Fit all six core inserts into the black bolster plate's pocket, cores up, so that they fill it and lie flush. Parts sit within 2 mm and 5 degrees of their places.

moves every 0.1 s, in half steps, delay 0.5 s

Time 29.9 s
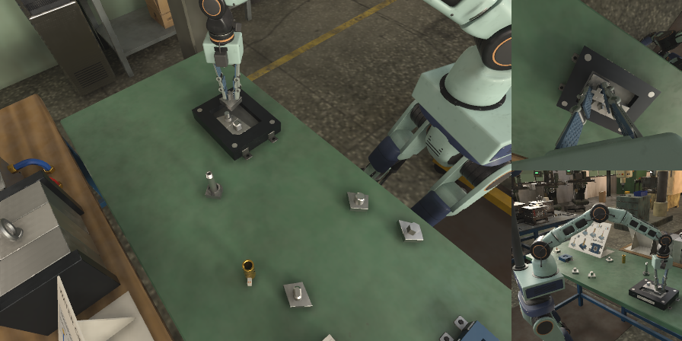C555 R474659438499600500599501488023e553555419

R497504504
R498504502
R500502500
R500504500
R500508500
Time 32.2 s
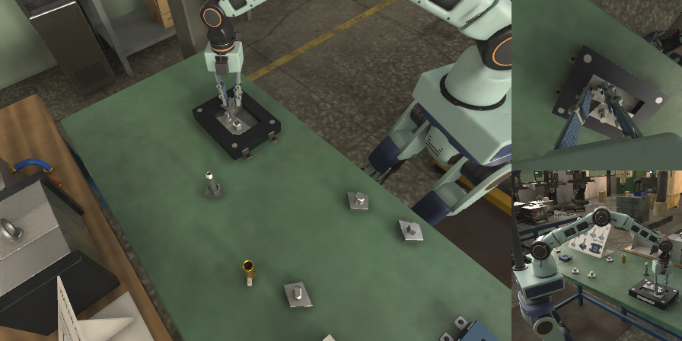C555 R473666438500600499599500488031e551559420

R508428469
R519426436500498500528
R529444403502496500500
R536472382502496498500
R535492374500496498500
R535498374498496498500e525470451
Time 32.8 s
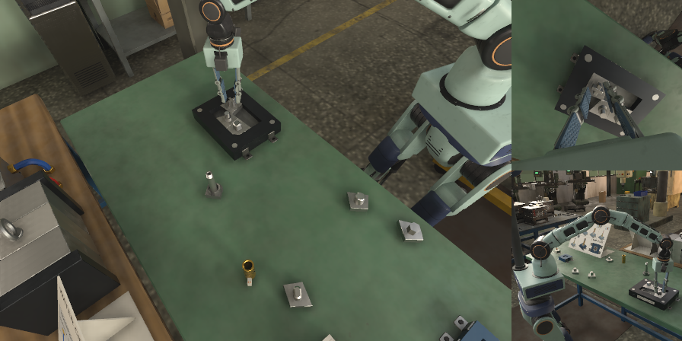C555 R474659437499600499599501488031e554554418

R538500372498496500500e525474453
R538500372500496500500e523480449
R538500370500496498500
R536500372500496498500
R538500372500496500500
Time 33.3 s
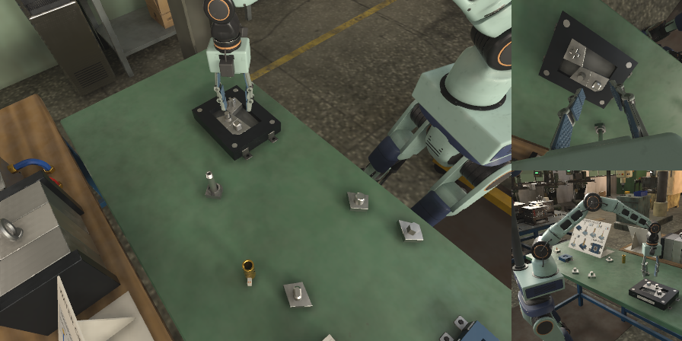C555 R482649408499600499600501492059e563540403

R538500372498496500500
R538500372498496500500
R535500374500496500500
R536500370500496500500
R538500370500496500500
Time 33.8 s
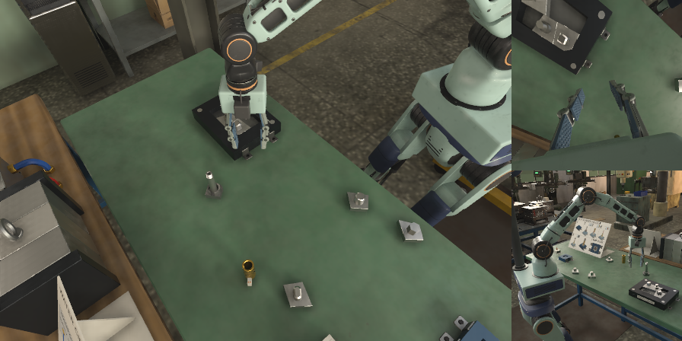C555 R492649373499600500600501495059e569536388

R535500374498496500500
R538500370498496500500
R536504372500496500500e506534444
R535510376500496500500
R531526387498496500500
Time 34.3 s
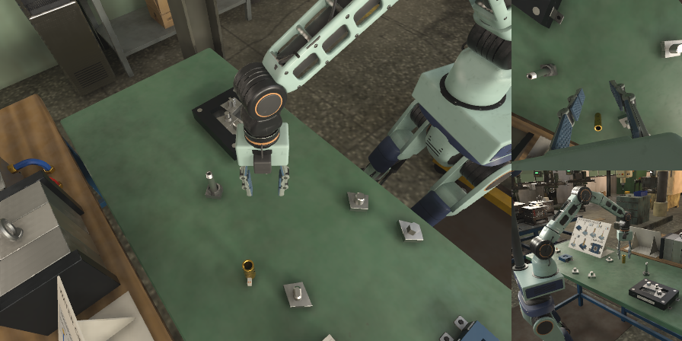C555 R502649337499600500600501499059e573539372

R527542407
R516552442498498502500
R508554471
R501544490
R500530498
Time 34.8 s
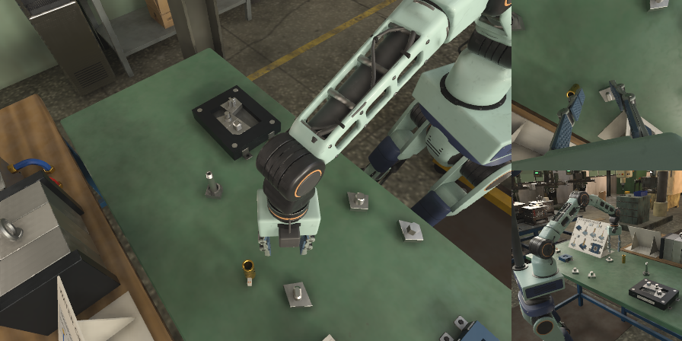C555 R512650303500600500600500503059e574550355

R500514502
hold
hold
hold
hold
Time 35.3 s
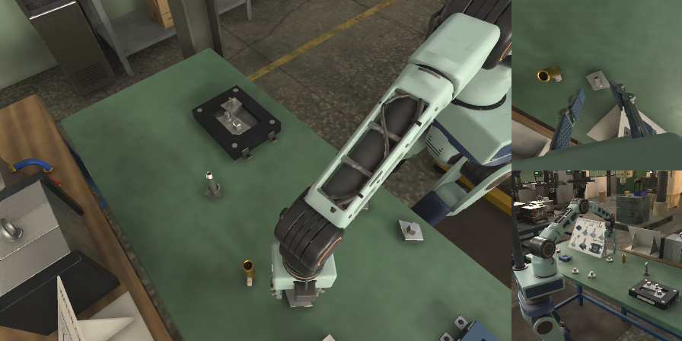C555 R516663291499600499600501504059e573559349

R501518504500500500471
R505534507
R505536507
R502526502
R500514500
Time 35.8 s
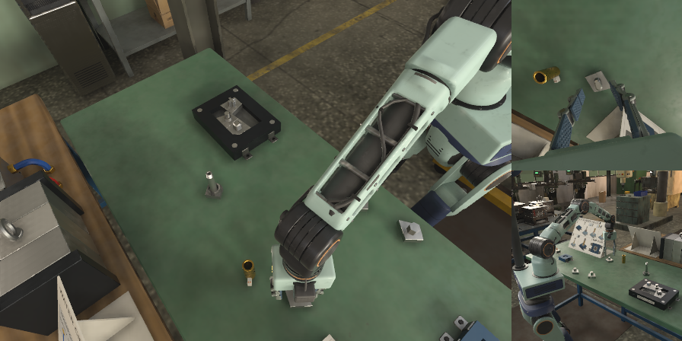C555 R516664292499600499600501504059e573558349

R500504500
hold
R500500500500500500478
hold
R500500500
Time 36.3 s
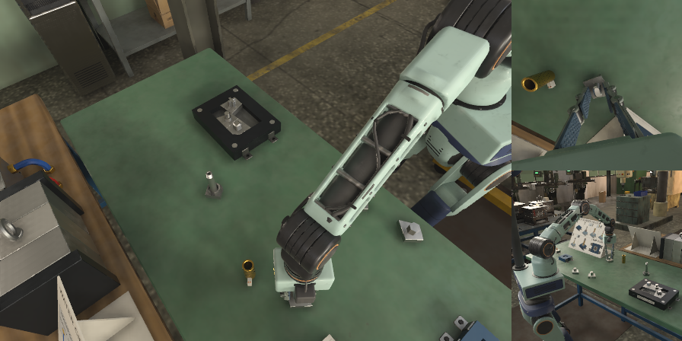C555 R516671293499600499600501504030e573561348

hold
hold
hold
hold
hold
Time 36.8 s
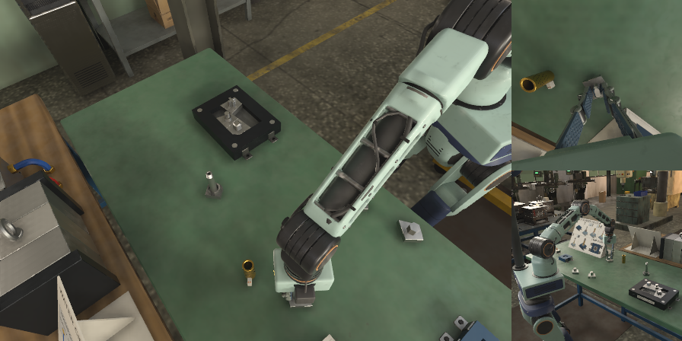C555 R516671293499600499600501504017e573561348

R500468500
R500434502
R497396510500494500500
R493386521500486500500
R489416537500478500500
R490460545500474500500
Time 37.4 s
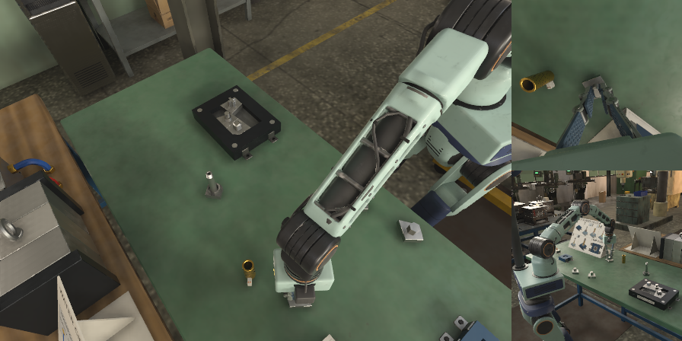C555 R517671293500600499600500504017e573560348

R492488529500484498500
R499494508
hold
hold
R493498523500490502500
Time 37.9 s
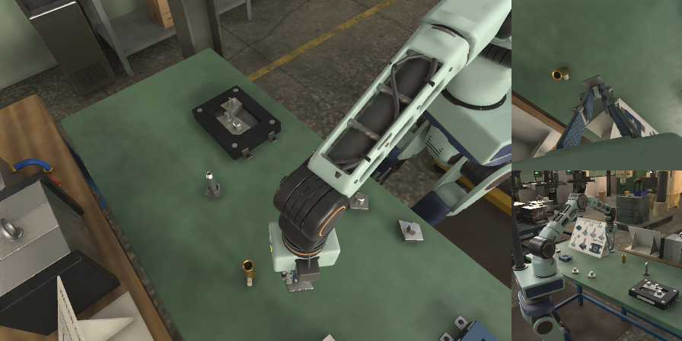C555 R515648299499600499599501516017e576547357

R487498551500478500500
R479496584500462500500e484472556
R471496609500450500500
R469496623500444500500
R468496629500442498500
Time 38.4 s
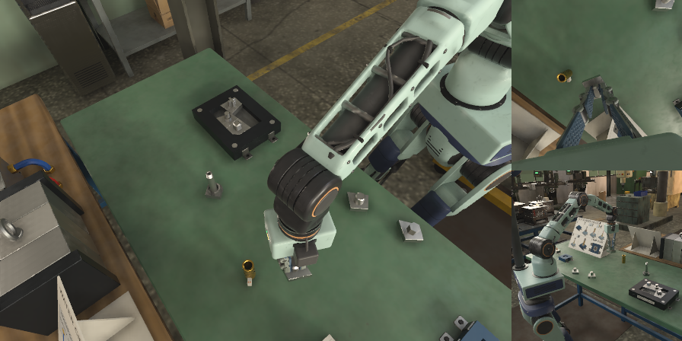C555 R514647301500600499598501522017e576546358

R469496623500444498500
R467498625502444500500
R466498629502442500500
R469496625500442500500
R467496625500442500500
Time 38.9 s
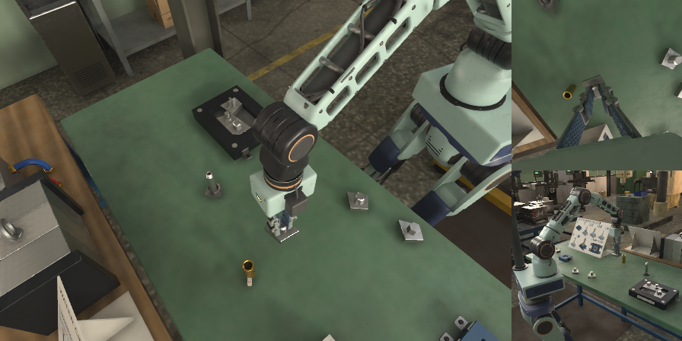C555 R507647328499600498580502560017e572537377

R469498625502442500500e486502575
R467498627502442500500
R466498629500442500500
R467496627500442500500
R466498629502440500500
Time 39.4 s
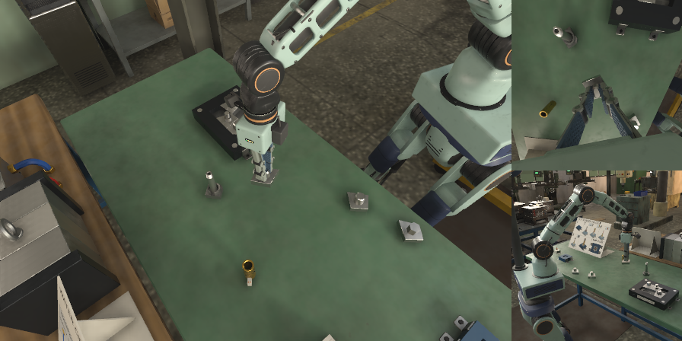C555 R498647363499600498537502593017e569534396

R469498623502442500500
R469502621500444502500
R471510613500448502500
R475522594500456500500
R484538556502472500500
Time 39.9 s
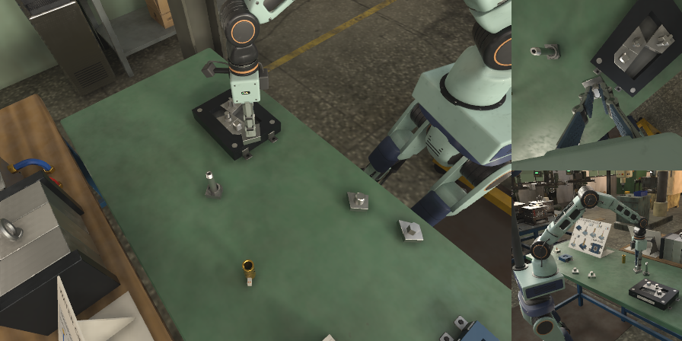C555 R489647398499600499483501599017e565538416

R493548523502488502500
R499540504
R502524500
R500508500
R500502498
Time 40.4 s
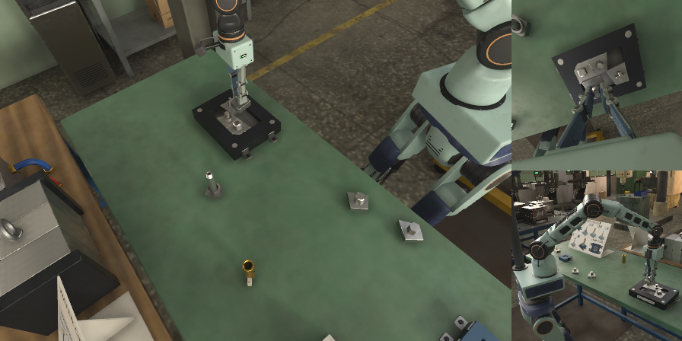C555 R482650426500600498442501582017e562545429

R500498498
Re499504508
hold
hold
hold
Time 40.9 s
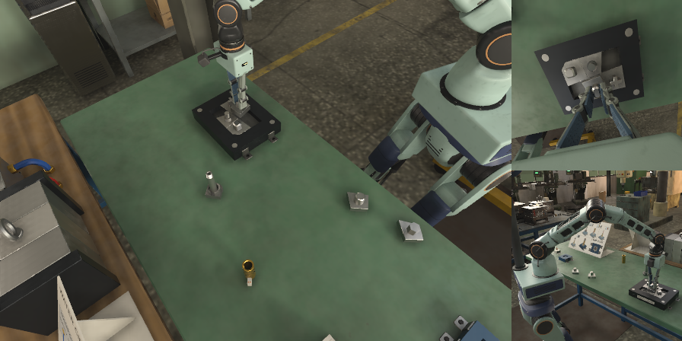C555 R481659429499600499438500579017e560549431

R502500502500498500500
R504504503
R504506503
R502504500
R500506500
R500508500
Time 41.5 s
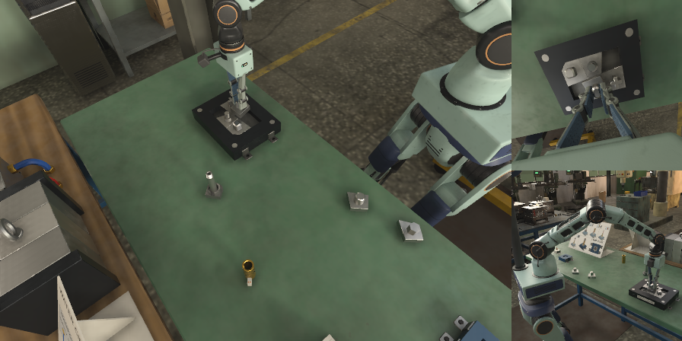C555 R481659429499600499438500578017e560550432

R500512500
R500516500
R500520502
R502514502
R502508500
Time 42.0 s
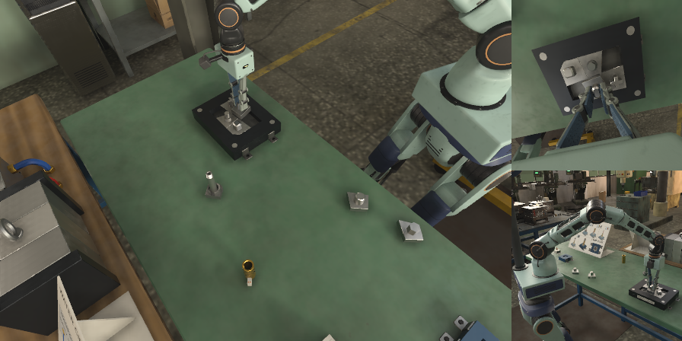C555 R481661429499600499437500578017e560550432

hold
hold
hold
hold
R502502500500500498514
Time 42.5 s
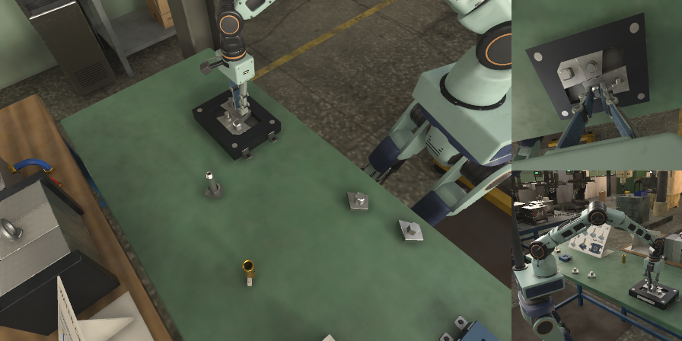C555 R481666429499600499438500578017e558552432

R502502500500500498509
hold
R498500500
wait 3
R500478500
R503454496
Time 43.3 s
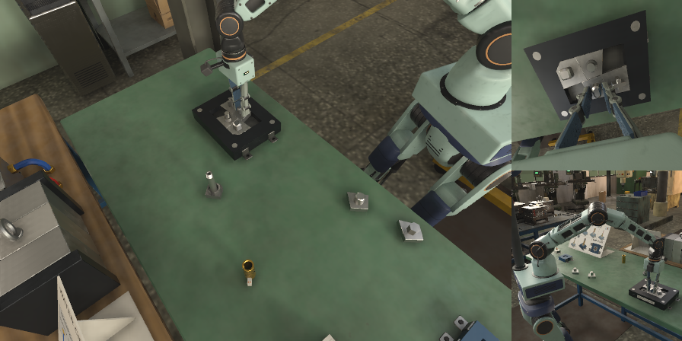C555 R481666429500600499438501578026e558553432

R517430482
R537422465500498500534
R561440440500496500500
R577468420500494500500e554436475
R585488413
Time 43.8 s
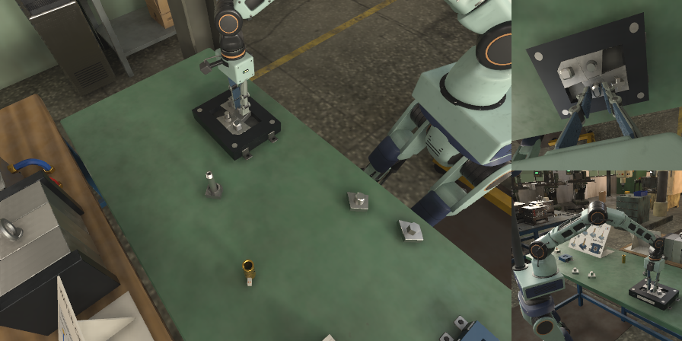C555 R481661429500600499438500578026e559550432

R589496411498496498500
R589498411498494498500
R587500409500494498500
R587500411500496498500
R587500411498496498500
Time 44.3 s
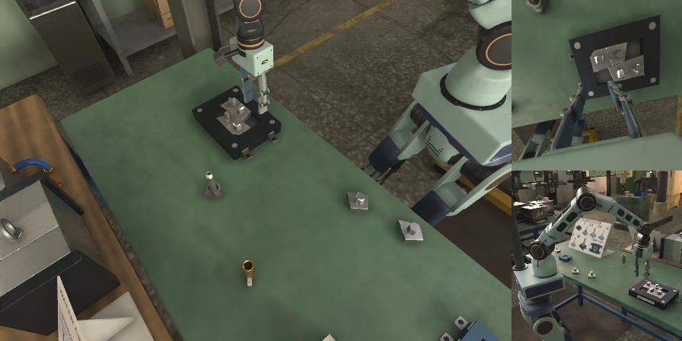C555 R498649412499600500435499576060e573533425

R589500411498494498500
R589500409500494498500
R587500411500496500500
R587500411498494500500
R587506413498494498500
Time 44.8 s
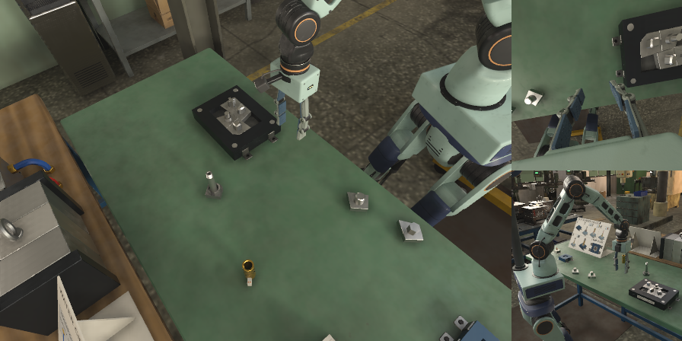C555 R520649390499600500432500573060e583524416

R582514416498496498500e508496471
R570530427500496498500
R554544445
R535552464498498498500
R517550482
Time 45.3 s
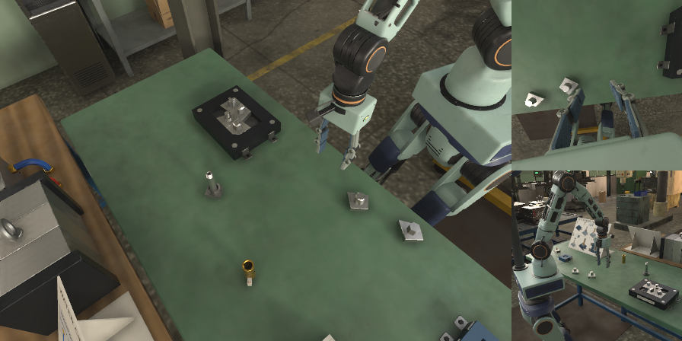C555 R546649363499600499428499570060e595517403

R505540497
R500526500
R500512500
R500502500
hold
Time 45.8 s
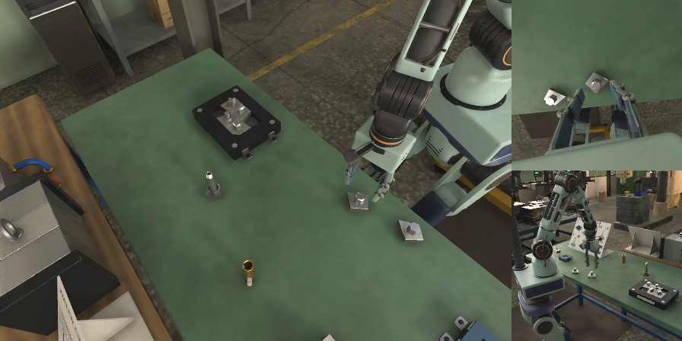C555 R559660350500600500427500568060e589520394

hold
hold
R500518500500500500478
R502534502
R502536500
R502524500
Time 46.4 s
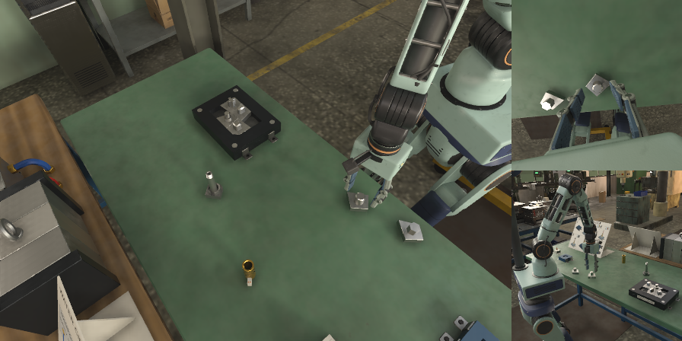C555 R559664350500600499427500568060e586522393

R502512500
hold
hold
R500500500500498502477
hold
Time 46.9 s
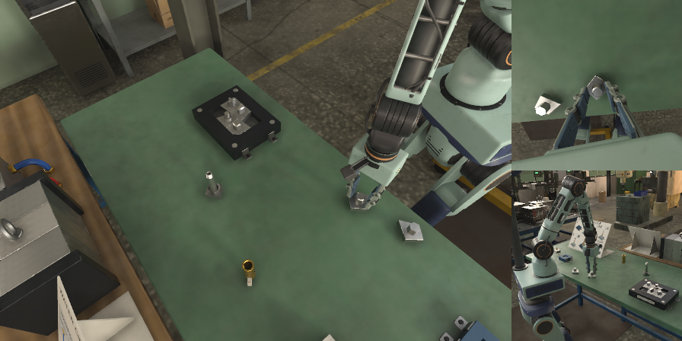C555 R560671350500600499427501568038e582525389

R500500500500500500500
hold
hold
hold
hold
hold
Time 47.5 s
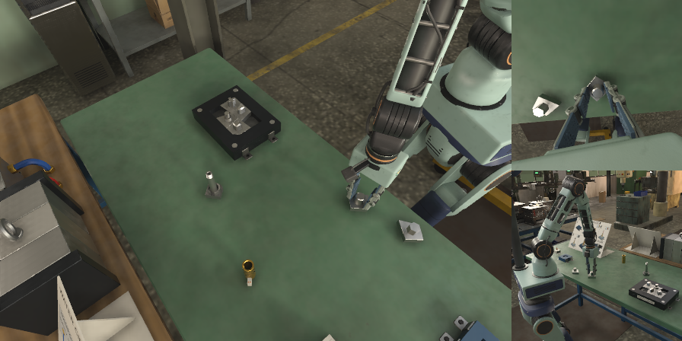C555 R560671350499600499426500567031e582525389

R500470500
R498436502
R491402509500504500500
R484386516500508500500
R474418525500512500500
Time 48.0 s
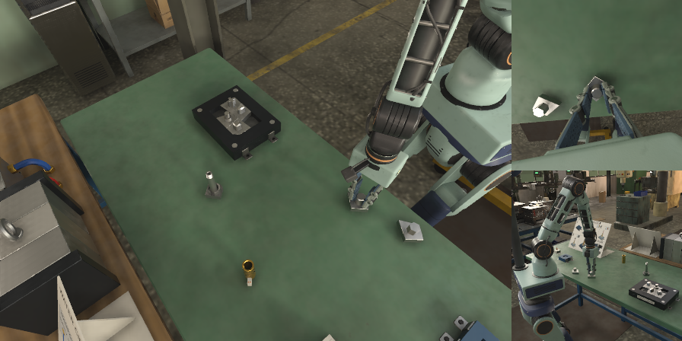C555 R560671350499600499426500567024e582525389

R470462530500516500500
R475488521
R489494509500504500500
hold
hold
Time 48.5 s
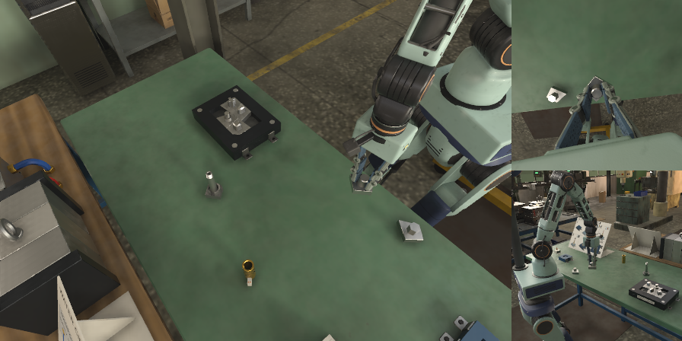C555 R557649353499600499430500571024e598516399

R484498516500504500500
R463498537500510500500
R437498562500516500500
R419498580500520500500e469512534
R409496591500522500500
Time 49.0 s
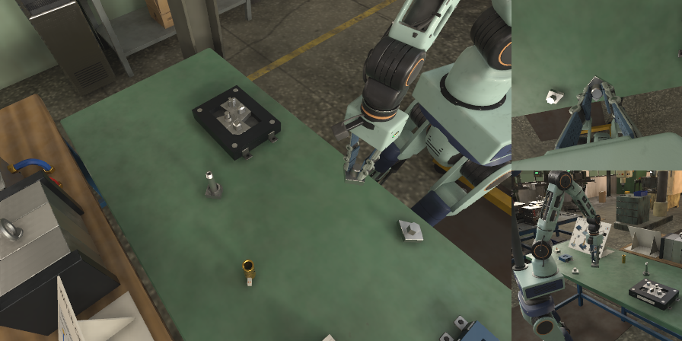C555 R554647356499600499434500575024e598515400

R404496594500524500500
R407498592500524502500
R407498592502524502500
R404496594502526502500
R405496592500524500500
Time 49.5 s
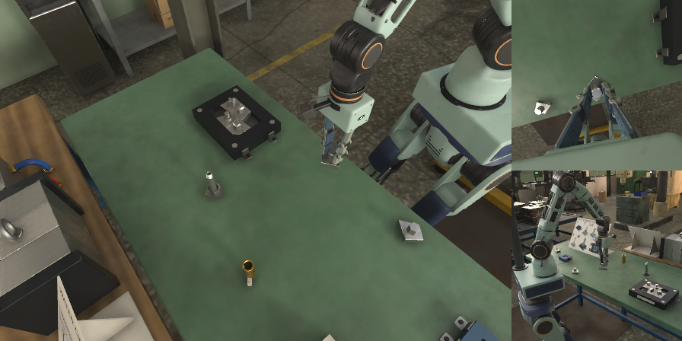C555 R536647374500600499446501584024e592518407

R405498592500524502500
R407502590502524502500e448546537
R416510583502522502500
R428520571502518502500
R454536544502512502500
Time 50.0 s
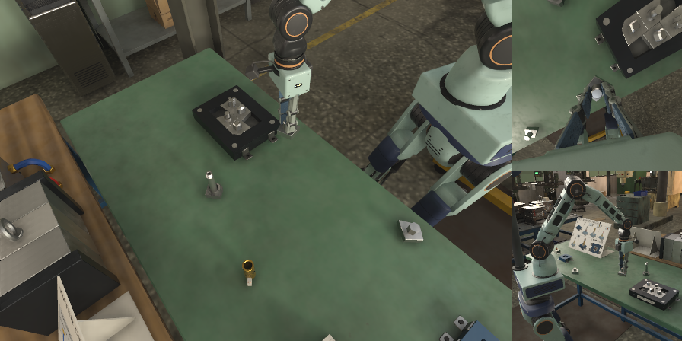C555 R512647397500600499465501594024e582524415

R479548517
R494542501500502502500
R500526498
R502508498
hold
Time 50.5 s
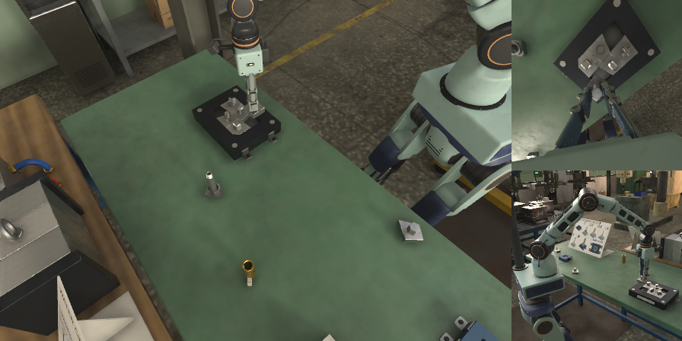C555 R489652420501600499484501599024e566539425

R500498498
hold
hold
hold
R500500498
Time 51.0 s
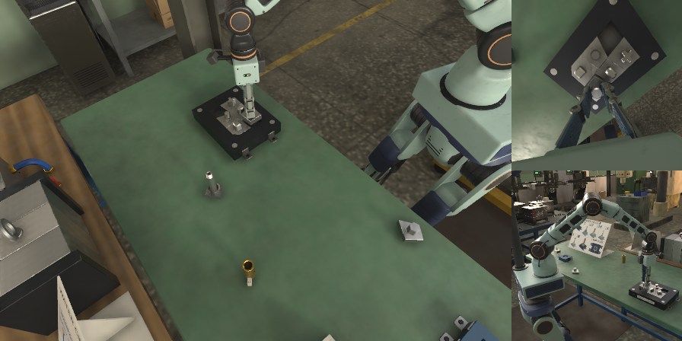C555 R489659420500600499485501599024e563542425

R498504498
R498510500
R500514500
R502516500
R500516498
R500520498
R500514498
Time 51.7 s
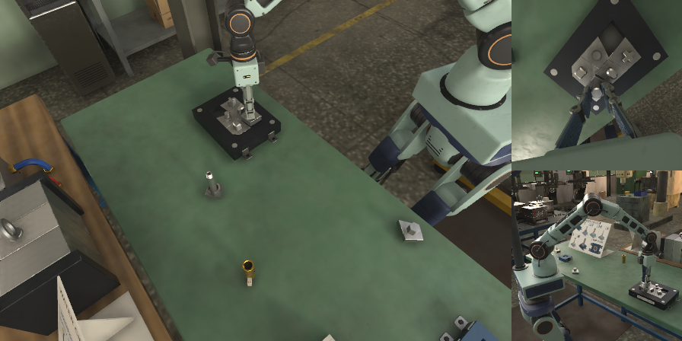C555 R488660420500600499485501599024e563543425

R500506498
R500502500500498500500
hold
hold
hold
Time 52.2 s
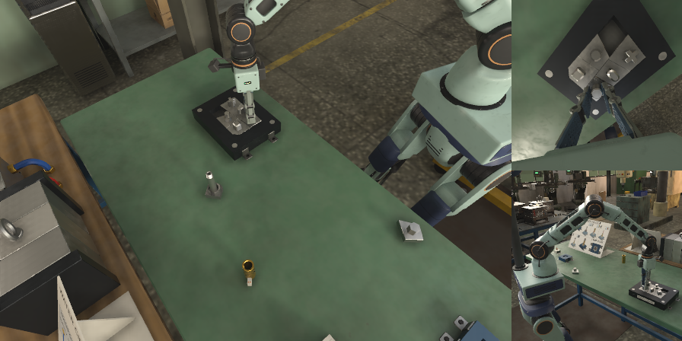C555 R489665420500600499486501599024e561545425

R500504500500500500515
R500504500500500500509
hold
hold
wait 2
R500476500
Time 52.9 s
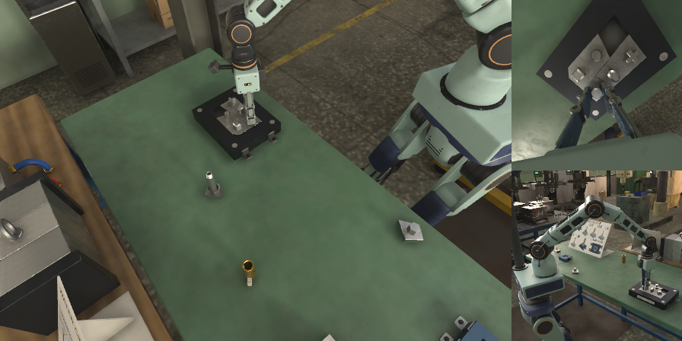C555 R488666420500600500485500599027e560546425

R505450497500498500500
R523430479500490500500
R544424458500482500527
R570442433500472500500
R590470417500464500500
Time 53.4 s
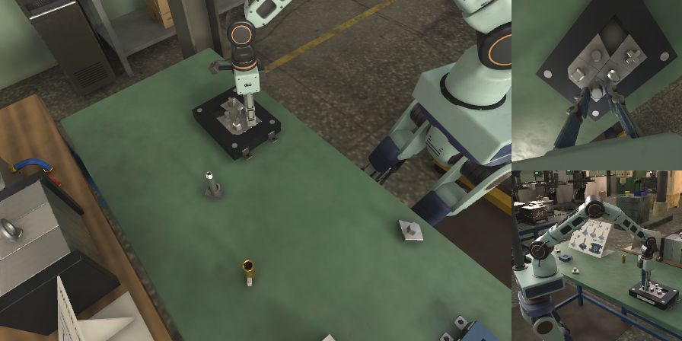C555 R489666420500600500485500599033e561545425

R597492410500462500500
R597498408498460498500e550462476
R595500412498460498500e543470480
R597500412500460498500e544470474
R599500409500462498500
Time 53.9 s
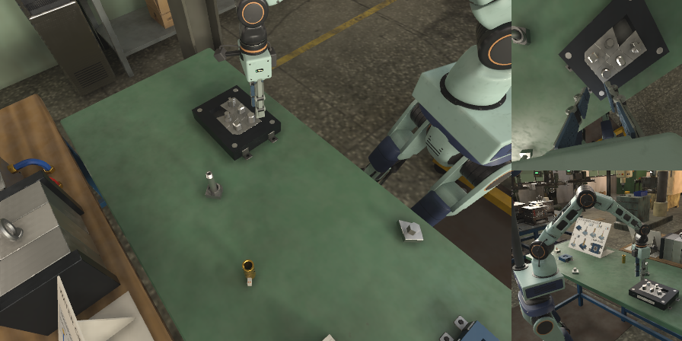C555 R500649409499600500469500595047e575529419

R597500410498462498500
R595500412498462498500
R597500410500460498500
R597500408500460498500
R597500408498460498500
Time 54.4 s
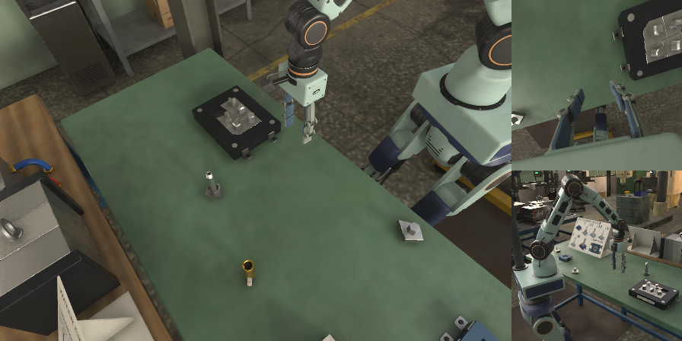C555 R527649384499600500436499577060e589520411

R595500410498460498500
R593502412498462500500
R593506410498462500500
R593510412500462498500
R581526424500468498500e469518458
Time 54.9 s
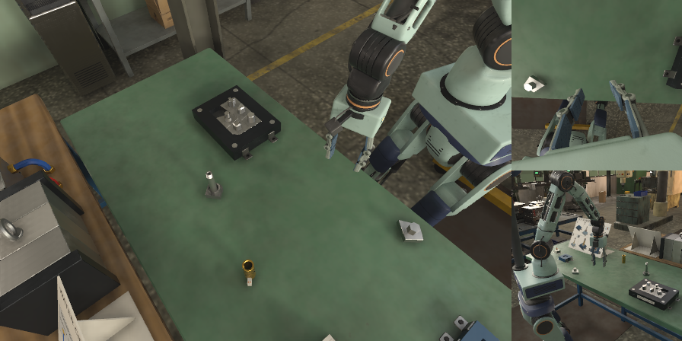C555 R554649360499600500412499548060e598515402

R567542436498474498500
R542554459498482498500
R521556479498490500500
R507542493
R502526500
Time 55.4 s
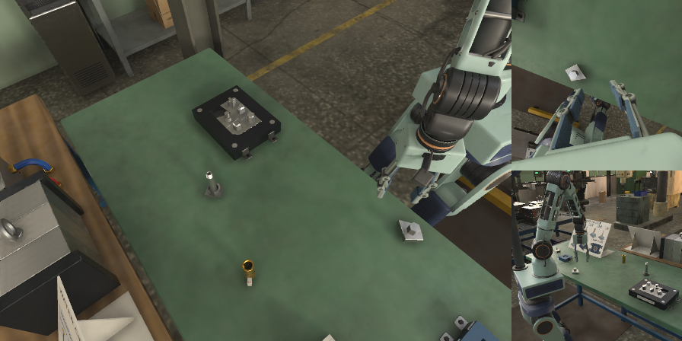C555 R577650338499600500401499517060e600515394

R500512502
hold
hold
hold
hold
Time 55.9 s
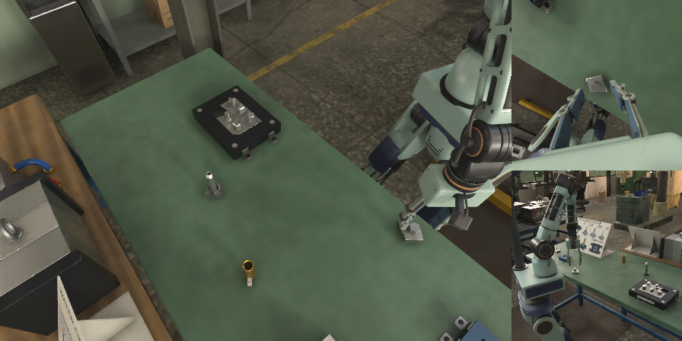C555 R588663328499600500400499502060e590523380

R502518500500502498475
R506536503
R504536503
R502524500
R502512500
R500504500
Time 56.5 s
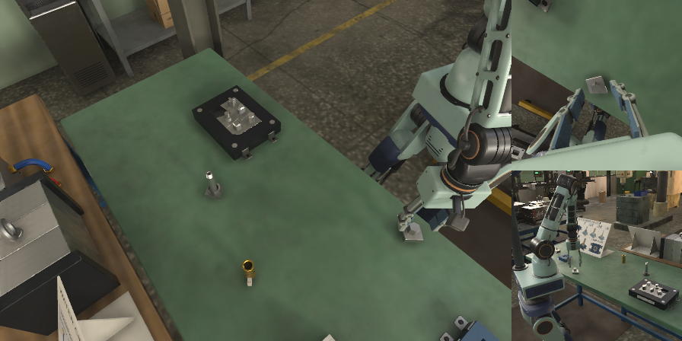C555 R588665328500600499400500503057e589524379

hold
R500500500500500500476
hold
hold
hold
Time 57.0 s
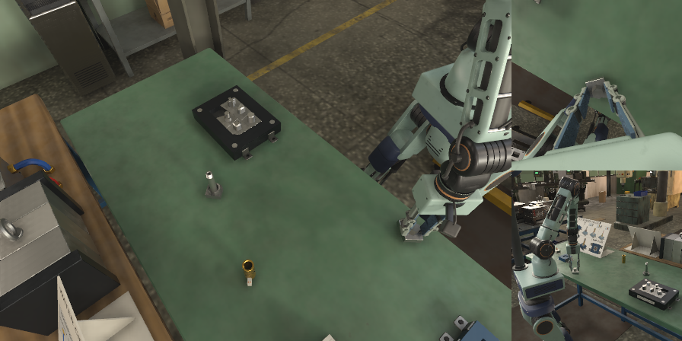C555 R588671329500600499400500504035e587526375

hold
hold
hold
hold
R500470500
R498436502500502500500
